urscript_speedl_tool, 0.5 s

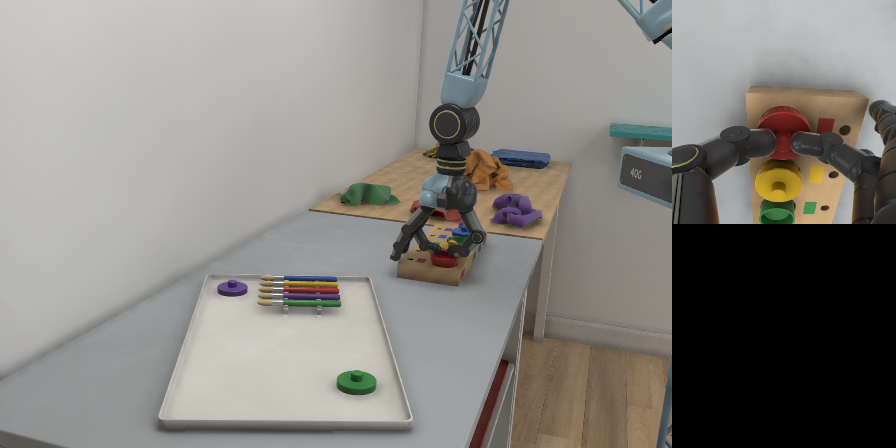R 244 457 1515, 0 100 1, -94 0 34, 12, tips 0 -19 155, 30 95 176, 0 16 157, -30 95 176. Base. Camera 510, 1 25 97, 100 -4 0

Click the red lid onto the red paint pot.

speedl(in_tool([0.000, -0.001, -0.031, -0.08, 0.01, 0.00]), a=5)
rq_move(255)
set_thumb([0.000, 0.000, 0.000])
set_index([0.000, 0.000, 0.000])
set_middle([0.000, 0.000, 0.000])
set_ring([0.000, 0.000, 0.000])
set_base([0.000, 0.000, 0.000])
